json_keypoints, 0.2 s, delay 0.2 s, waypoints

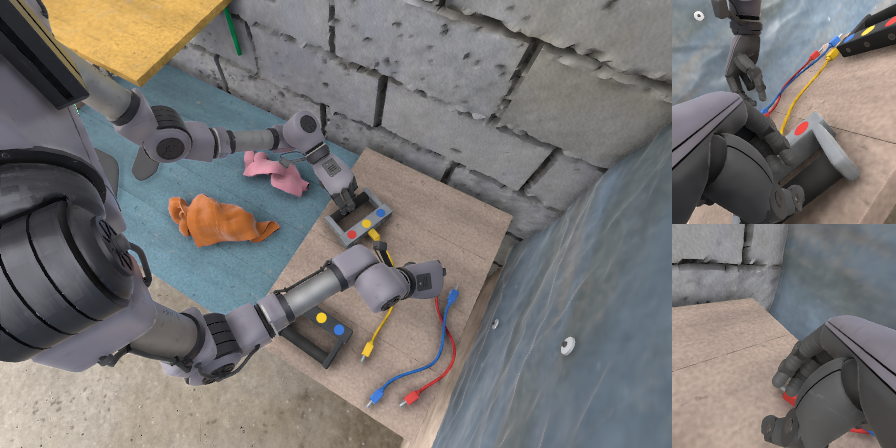R 493 -297 73, 24 28 -93, 87 -48 8, 28, tips 15 25 124, 22 68 126, 5 68 125, -11 40 66, -27 37 60. L 437 -42 45, 10 -35 -93, -3 94 -35, 21, tips 16 -30 123, 22 -66 125, 5 -67 124, -11 -40 65, -27 -37 59. Base. Camera 196 -419 917, 21 35 -91, 84 -54 -2
{"right": {"points": [463.9, -330.0, 184.6, 472.0, -285.5, 70.9, 513.6, -308.3, 74.9], "thumb": [15.1, 25.3, 123.9], "index": [22.3, 67.9, 125.7], "middle": [5.0, 67.8, 124.8], "ring": [-11.3, 39.8, 66.1], "little": [-27.0, 37.4, 59.8]}, "left": {"points": [425.1, -0.3, 157.4, 436.4, -23.0, 38.3, 437.6, -60.9, 52.6], "thumb": [15.6, -30.5, 123.1], "index": [22.1, -65.5, 124.7], "middle": [5.0, -66.5, 124.5], "ring": [-11.3, -40.1, 65.4], "little": [-27.0, -37.3, 59.2]}, "base": [0.0, 0.0, 0.000]}

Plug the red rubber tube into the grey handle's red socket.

{"right": {"points": [467.9, -388.8, 165.6, 486.7, -348.1, 51.7, 521.2, -381.1, 55.7], "thumb": [15.5, 23.6, 123.7], "index": [22.4, 67.8, 125.7], "middle": [5.0, 68.5, 124.9], "ring": [-11.7, 40.4, 65.8], "little": [-26.5, 37.2, 59.3]}, "left": {"points": [410.5, 10.6, 151.7, 414.6, -27.1, 37.0, 416.5, -51.4, 48.2], "thumb": [15.3, -30.8, 124.1], "index": [22.0, -63.9, 126.1], "middle": [5.0, -63.1, 125.2], "ring": [-11.3, -39.2, 65.9], "little": [-26.6, -37.4, 60.0]}, "base": [0.2, 0.0, 0.000]}
